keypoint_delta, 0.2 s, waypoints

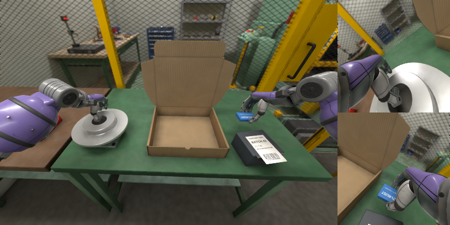R 326 333 396, -20 98 3, -5 -4 100, 40, tips 15 17 124, 21 71 125, 4 71 125, -12 71 122. L -301 371 447, 0 99 11, -4 11 -99, 29, tips 16 -16 107, 16 -78 107, 6 -43 75, -10 -40 66. Base. Head 0 39. Camera 461, 0 63 78, 100 0 0

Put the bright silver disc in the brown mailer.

R500500500499499515501500485t501520496i499488497m500493498r500499500 L500516500500500505500500496t500500500i500500500m500500500r500500500 B500500500
